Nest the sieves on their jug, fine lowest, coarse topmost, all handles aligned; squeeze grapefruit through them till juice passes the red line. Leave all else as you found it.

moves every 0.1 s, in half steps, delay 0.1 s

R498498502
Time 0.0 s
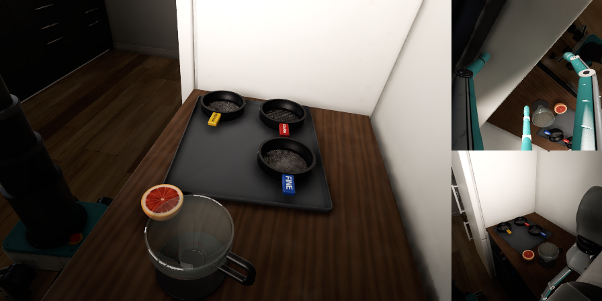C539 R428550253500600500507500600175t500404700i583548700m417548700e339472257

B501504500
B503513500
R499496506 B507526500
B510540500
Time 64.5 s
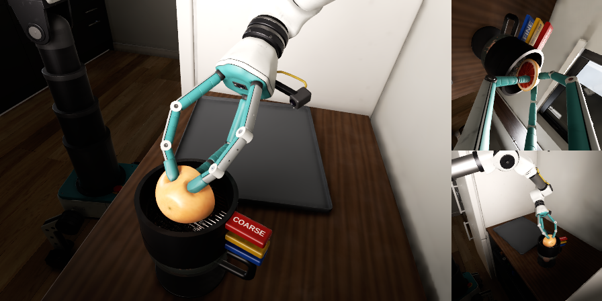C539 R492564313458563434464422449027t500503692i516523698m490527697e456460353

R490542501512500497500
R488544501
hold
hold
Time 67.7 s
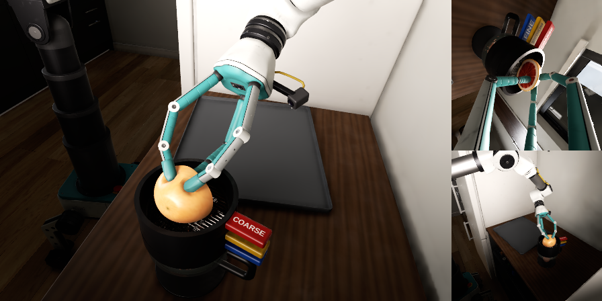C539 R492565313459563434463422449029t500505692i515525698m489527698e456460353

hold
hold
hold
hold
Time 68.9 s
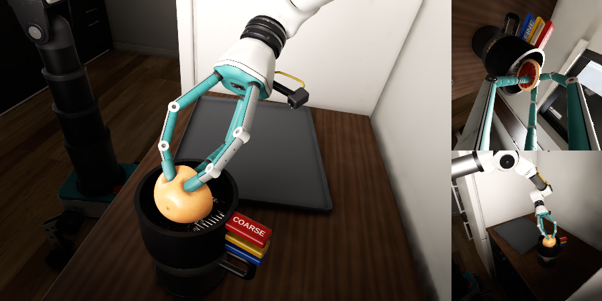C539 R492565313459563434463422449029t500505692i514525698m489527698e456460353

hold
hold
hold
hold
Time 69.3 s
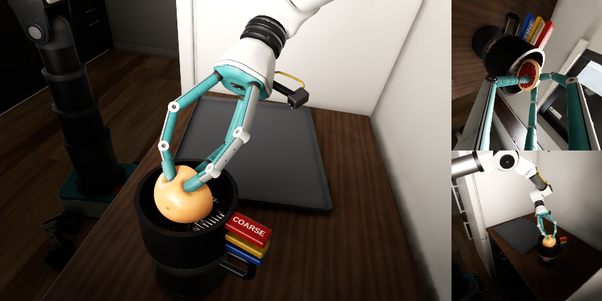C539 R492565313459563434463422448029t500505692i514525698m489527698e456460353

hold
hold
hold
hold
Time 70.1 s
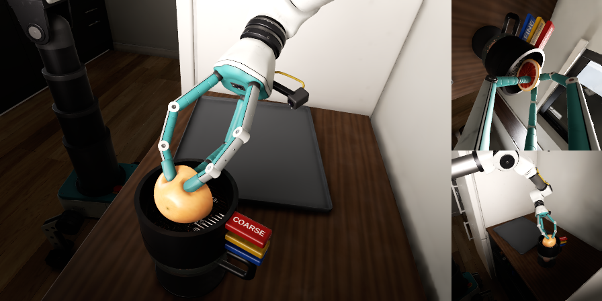C539 R492565313459563434463422448029t500505692i514525698m489527698e456460353

hold
hold
hold
hold
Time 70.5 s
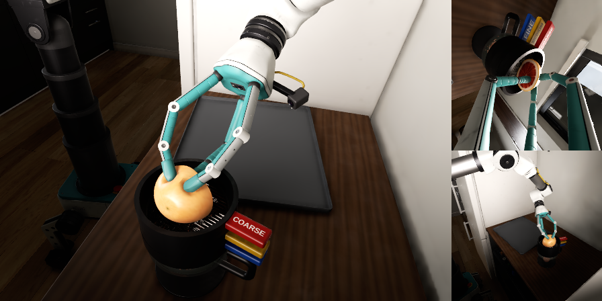C539 R492565313459563434463422448029t500505692i514525698m489527698e456460353

hold
hold
hold
hold
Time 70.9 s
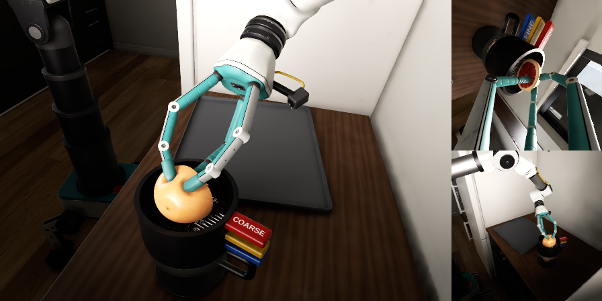C539 R492565313459563434463422448029t500505692i514525698m489527698e456460353

hold
hold
hold
hold
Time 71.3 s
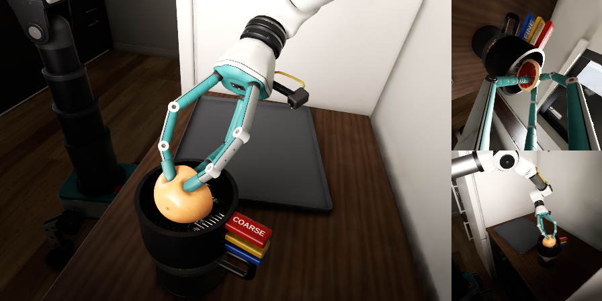C539 R492565313459563434463422448029t500505692i514525698m489527698e456460353

hold
hold
hold
hold
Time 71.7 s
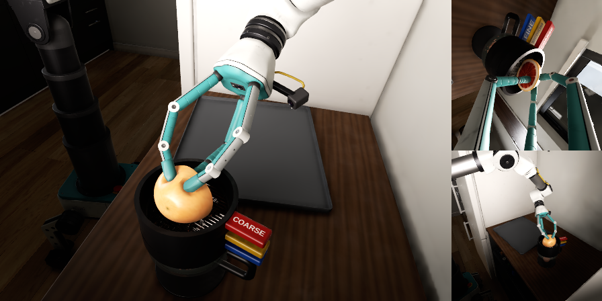C539 R492565313459563434463422448029t500505692i514525698m489527698e456460353

hold
hold
hold
hold
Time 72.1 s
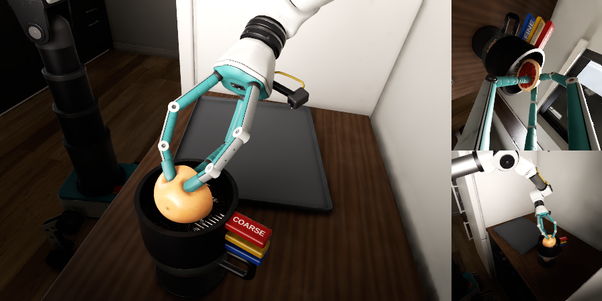C539 R492565313459563434463422448029t500505692i514525698m489527698e456460353

hold
hold
hold
hold
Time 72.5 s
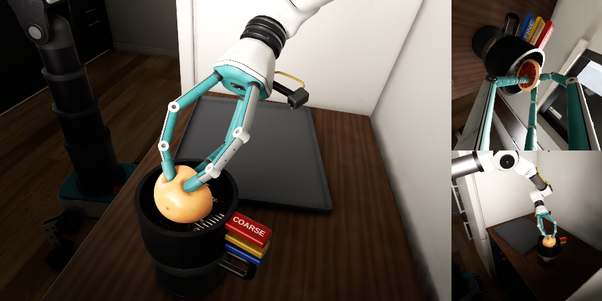C539 R492565313459563434463422448029t500505692i514525698m489527698e456460353

hold
hold
hold
hold
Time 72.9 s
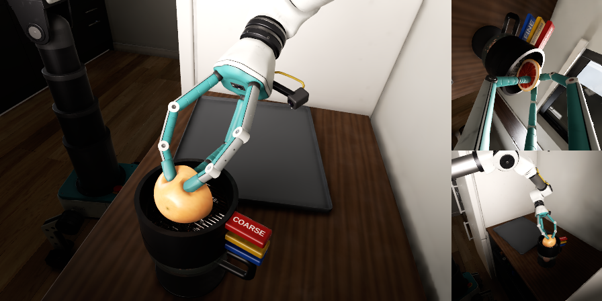C539 R492565313459563434463422448029t500505692i514525698m489527698e456460353

hold
hold
hold
hold
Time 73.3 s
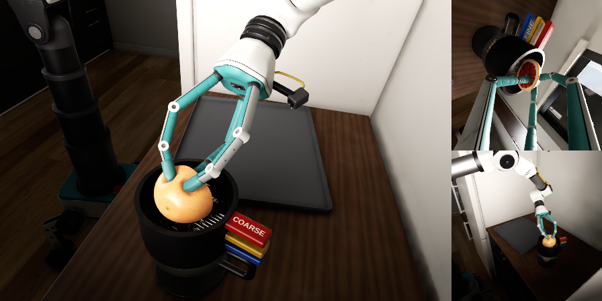C539 R492565313459563434463422448029t500505692i514525698m489527698e456460353

hold
hold
hold
hold
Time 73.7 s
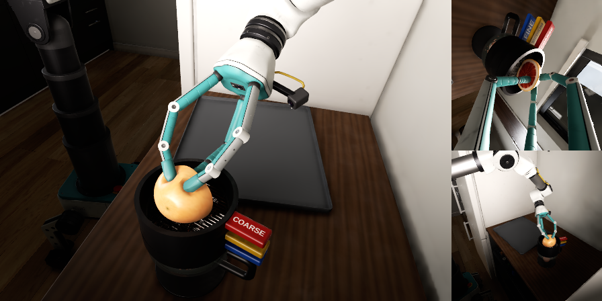C539 R492565313459563434463422448029t500505692i514525698m489527698e456460353

hold
hold
hold
hold
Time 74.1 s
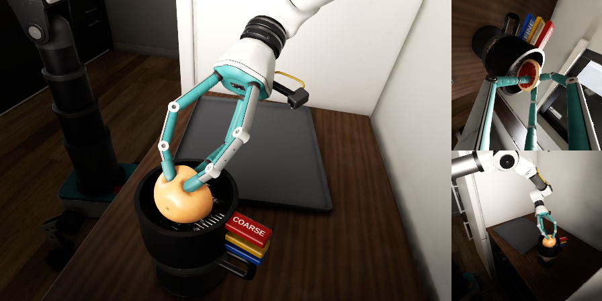C539 R492565313459563434463422448029t500505692i514525698m489527698e456460353

hold
hold
hold
hold
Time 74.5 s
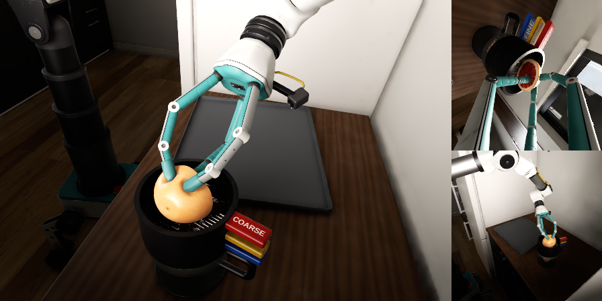C539 R492565313459563434463422448029t500505692i514525698m489527698e456460353

hold
hold
hold
hold
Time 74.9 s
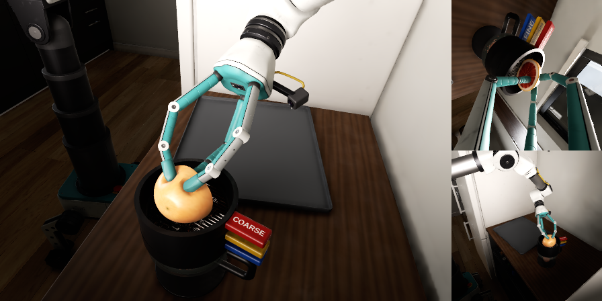C539 R492565313459563434463422448029t500505692i514525698m489527698e456460353

hold
hold
hold
hold
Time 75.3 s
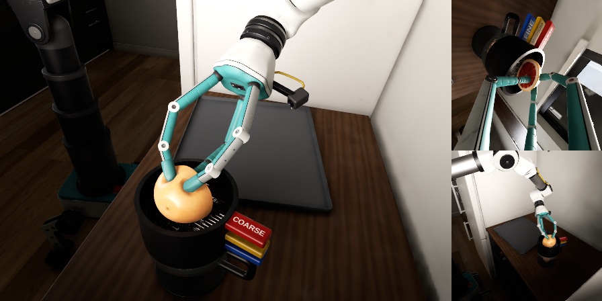C539 R492565313459563434463422448029t500505692i514525698m489527698e456460353

hold
hold
hold
hold
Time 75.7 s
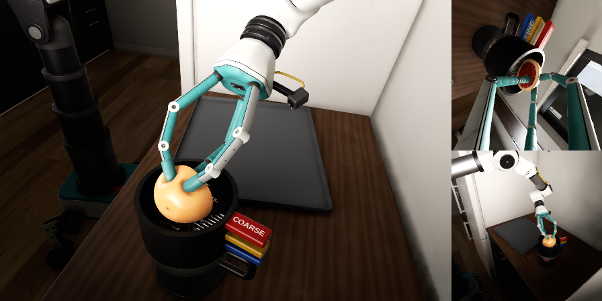C539 R492565313459563434463422448030t500505692i514525698m489527698e456460353

hold
hold
hold
hold
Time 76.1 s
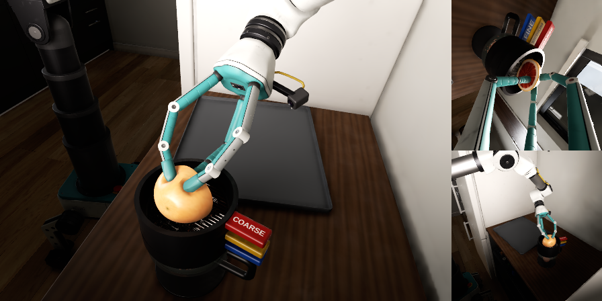C539 R492565313459563434463422448030t500505692i514525698m489527698e456460353

hold
hold
hold
hold
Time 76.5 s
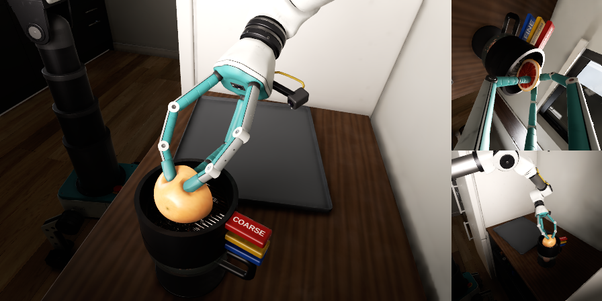C539 R492565313459563434463422448030t500505692i514525698m489527698e456460353

hold
hold
hold
hold
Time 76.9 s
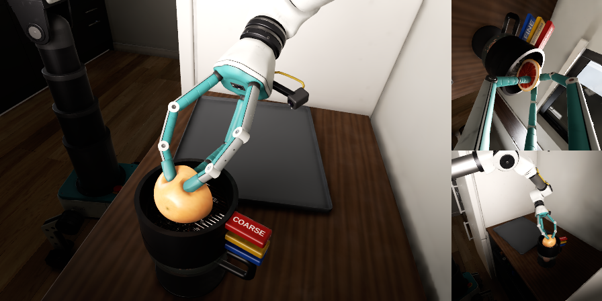C539 R492565313459563434463422448030t500505692i514525698m489527698e456460353

hold
hold
hold
hold
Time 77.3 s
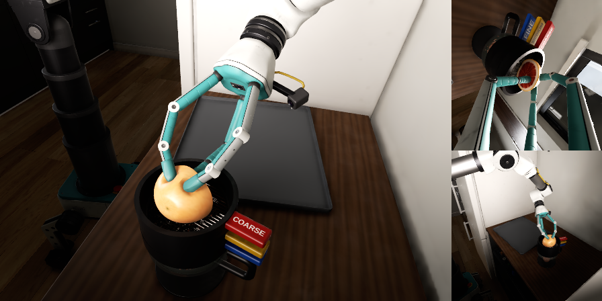C539 R492565313459563434463422448030t500505692i514525698m489527698e456460353

hold
hold
hold
hold
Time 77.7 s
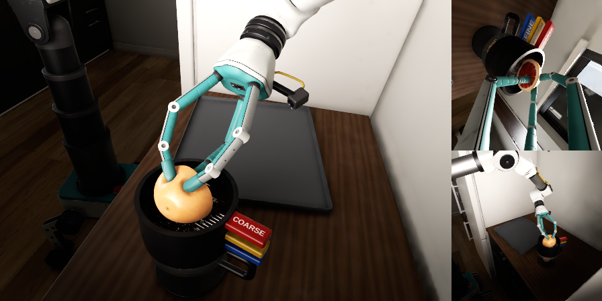C539 R492565313459563434463422448030t500505692i514525698m489527698e456460353

hold
hold
hold
hold
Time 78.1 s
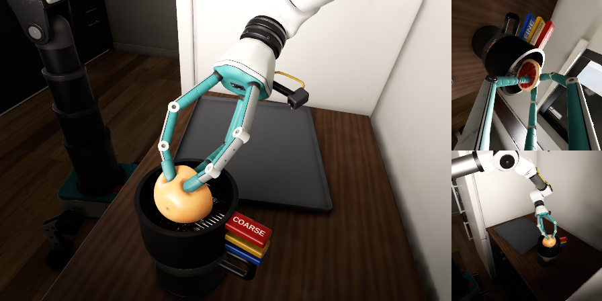C539 R492565313459563434463422448030t500505692i514525698m489527698e456460353

hold
hold
hold
hold
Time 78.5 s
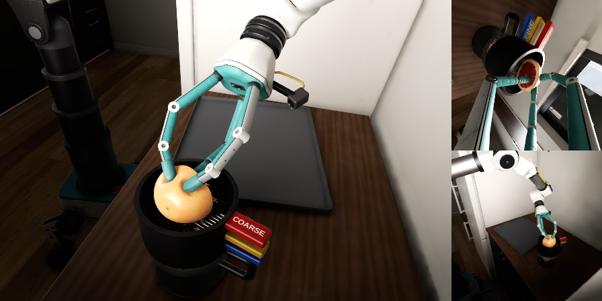C539 R492565313459563434463422448030t500505692i514525698m489527698e456460353

hold
hold
hold
hold
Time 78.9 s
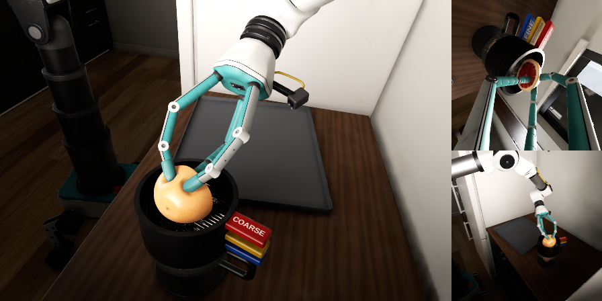C539 R492565313459563434463422448030t500505692i514525698m489527698e456460353

hold
hold
hold
hold
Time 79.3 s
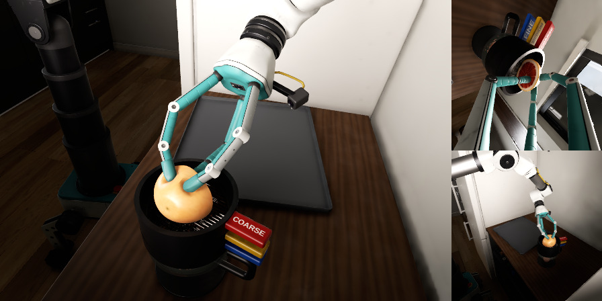C539 R492565313459563434463422448030t500505692i514525698m489527698e456460353

hold
hold
hold
hold
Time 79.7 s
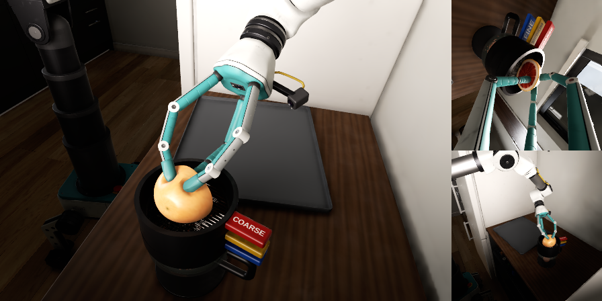C539 R492565313459563434463422448030t500505692i514525698m489527698e456460353

hold
hold
hold
hold
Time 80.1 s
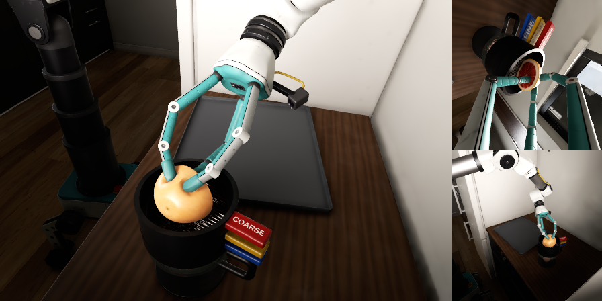C539 R492565313459563434463422448030t500505692i514525698m489527698e456460353

hold
hold
hold
hold
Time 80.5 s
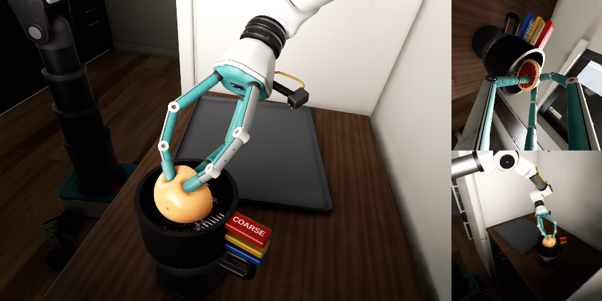C539 R492565313459563434463422448030t500505692i514525698m489527698e456460353

hold
hold
hold
hold
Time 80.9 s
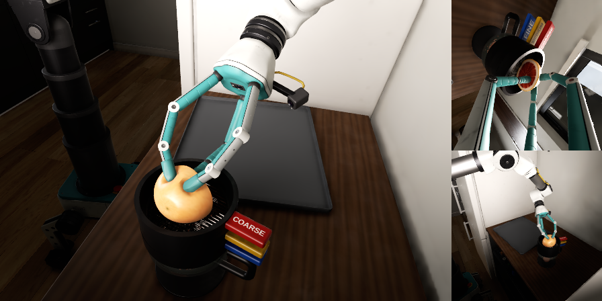C539 R492565313459563434463422448030t500505692i514525698m489527698e456460353

hold
hold
hold
hold
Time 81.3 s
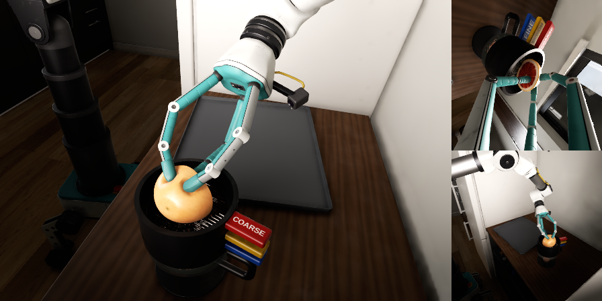C539 R492565313459563434463422448030t500505692i514525698m489527698e456460353

hold
hold
hold
hold
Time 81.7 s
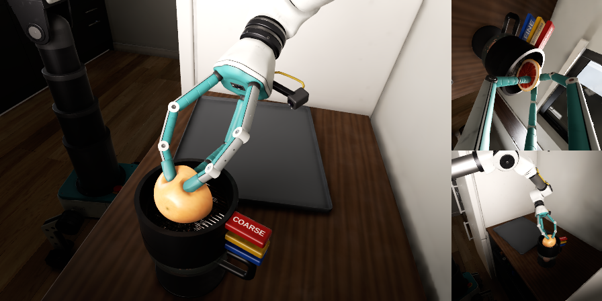C539 R492565313459563434463422448030t500505692i514525698m489527698e456460353

hold
hold
hold
hold
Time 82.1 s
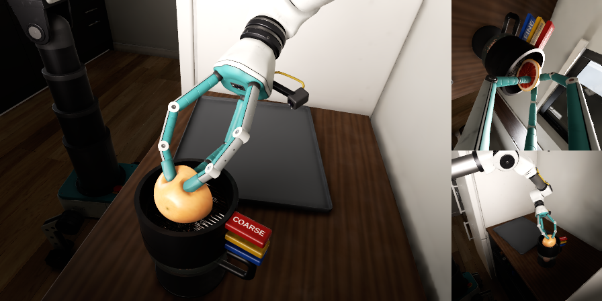C539 R492565313459563434463422448030t500505692i514525698m489527698e456460353

hold
hold
hold
hold
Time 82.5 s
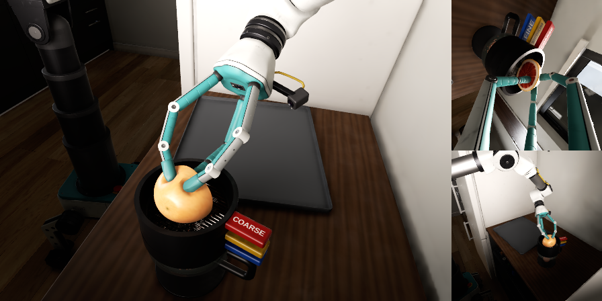C539 R492565313459563434463422448030t500505692i514525698m489527698e456460353

hold
hold
hold
hold
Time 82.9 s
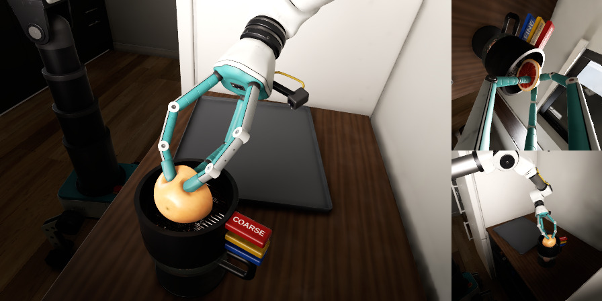C539 R492565313459563434463422448030t500505692i514525698m489527698e456460353

hold
hold
hold
hold
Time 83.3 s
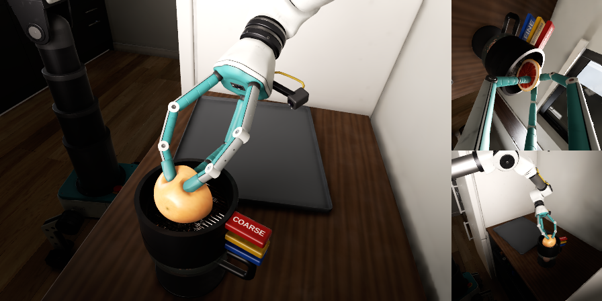C539 R492565313459563434463422448030t500505692i514525698m489527698e456460353

R494544501512500497500
R496548502515500496500
R496550502517500494500
R496552502519500494500
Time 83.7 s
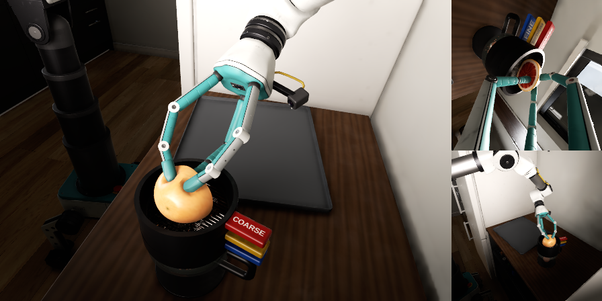C539 R492565313459563435463423448030t500505691i514526698m489528697e456460353

R496554500519500492500t500522487
R496556500
R496556500517500494500
hold
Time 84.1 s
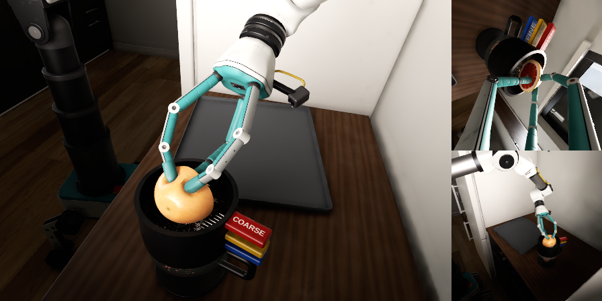C539 R492566314460566436462425446035t500508691i515528697m490530697e455460352

hold
hold
hold
hold
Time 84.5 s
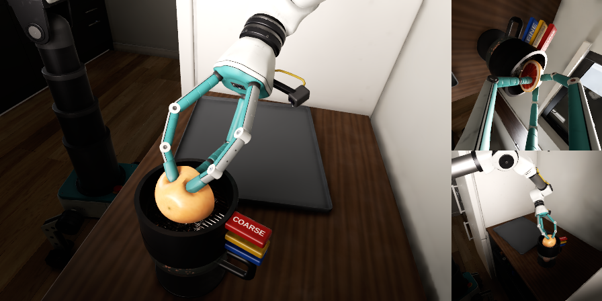C539 R493566314461566436461425446036t500508691i515528697m490531697e455460352

hold
hold
hold
hold
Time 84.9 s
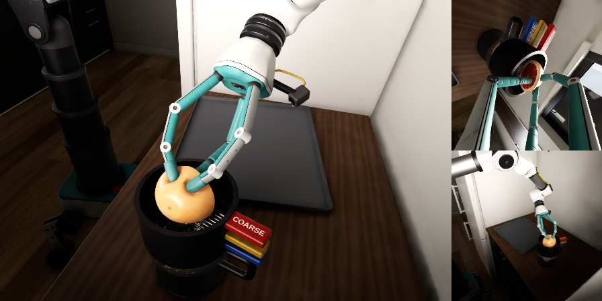C539 R493566314461566436461425446036t500508690i515528697m490531697e455460352

hold
R491544493
R491536491514500498500e482512470
R491522489512502499500t500519489e476512465
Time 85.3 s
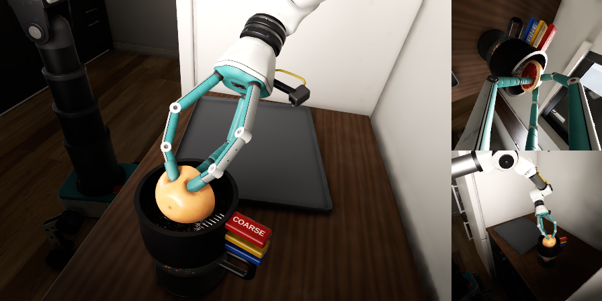C539 R493566315461566436461425446036t500509690i515528697m491531697e455460352

R491510489e474506465
R491498489510500499500
R493490491508500499500
R493494495t500522487
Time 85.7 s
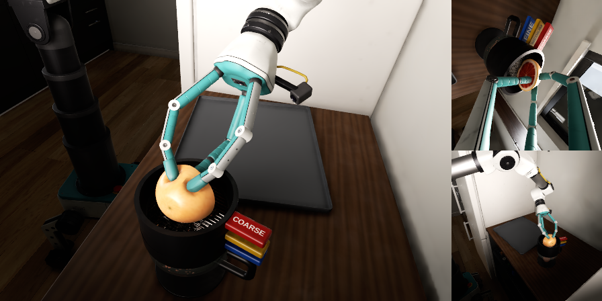C539 R492564313460567437462426445031t500507691i516524697m490528697e453459349

Rt500525486
Rt500527485
hold
hold
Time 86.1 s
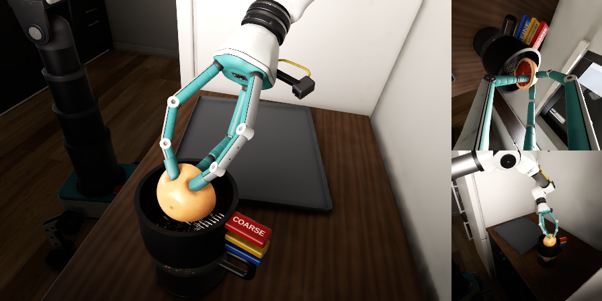C539 R492561312460568438462426444018t500500693i516517698m490521698e451457348

hold
hold
hold
hold
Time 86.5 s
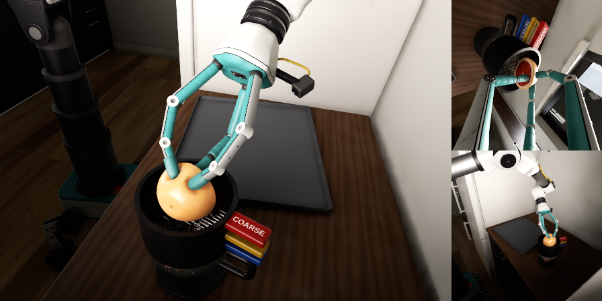C539 R492561312460568438461427444018t500500693i516517698m490521698e451457348

R496506502502500500500
R496498500t500522489i454466474m539463475
R496488498502500502500t500516494i462471482m531468483
R496482498t500512496i469476486m525473487
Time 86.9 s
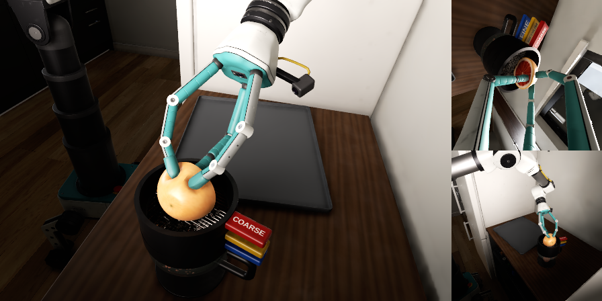C539 R492561312460568438462426444018t500499694i516516698m489519698e451456348

R494476497500500502500t500510496i473479488m521476489
R494474497t500510496i475482490m518480491
R494474499t500511497i477485491m517483492e493500491
R496476502t500511497i479487492m516485493e493504489
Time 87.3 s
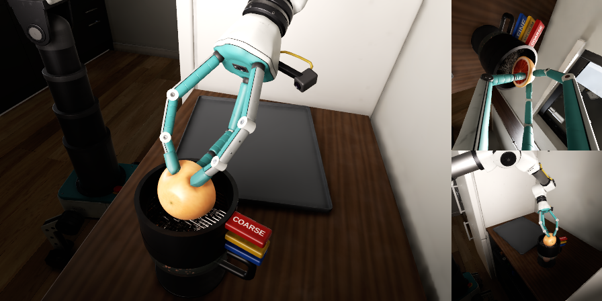C539 R492558312460567438463426444019t500491697i517511699m487513699e450455348

R498482502i480488493m515487494e497510490
Rt500512496i482488493m514488494
Rt500511496
Ri483489493m514489494
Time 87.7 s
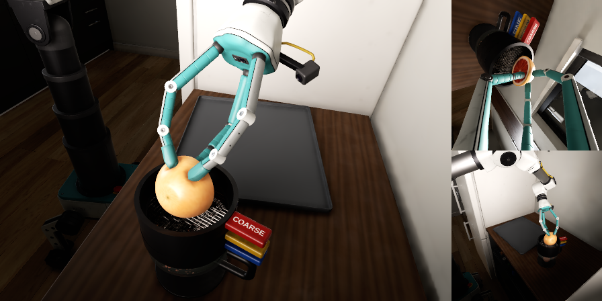C539 R492555311459567438463426444020t500489698i516511700m485512699e448454346

hold
Rt500511497
Rm513490495
hold
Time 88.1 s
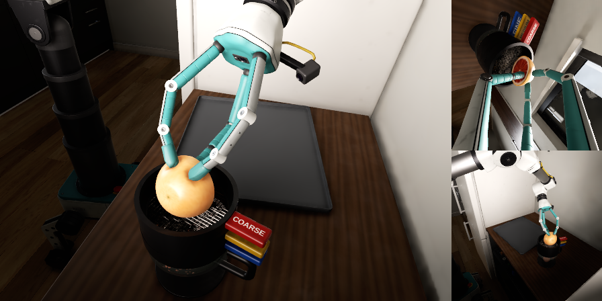C539 R492555311459567438463426444021t500488698i517511700m485511699e448454346

Ri484490494
hold
hold
R496496503
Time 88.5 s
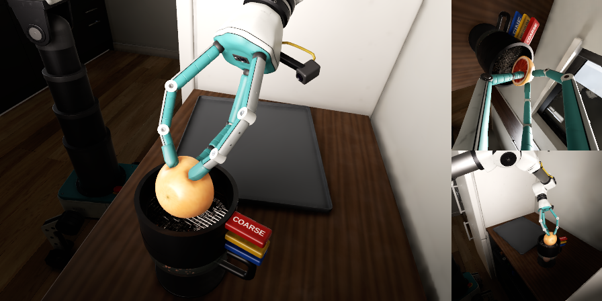C539 R492555311459567438463426444021t500487699i516510699m485511699e448454346

hold
hold
R498498504
hold
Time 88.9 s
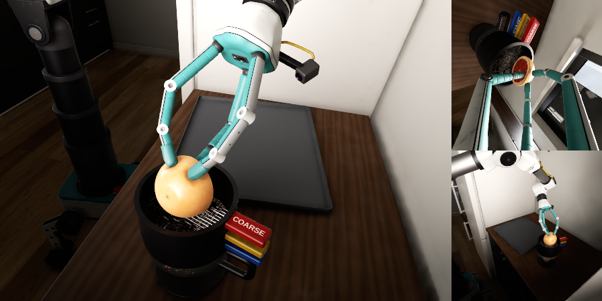C539 R492555311460567438463426444021t500487699i516510699m485511699e448454346

hold
hold
hold
hold
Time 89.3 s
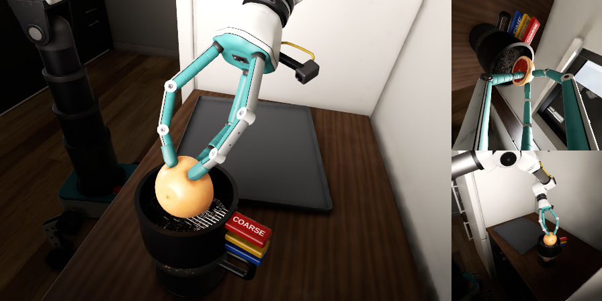C539 R492555311460567438463426444021t500487699i516510699m485511699e448454346

hold
hold
hold
hold
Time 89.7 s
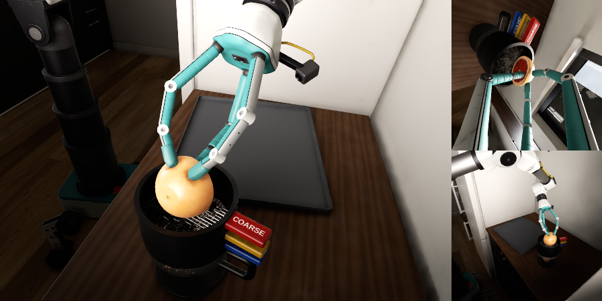C539 R492555311460567438463426444021t500487699i516510699m485511699e448454346

hold
hold
hold
hold
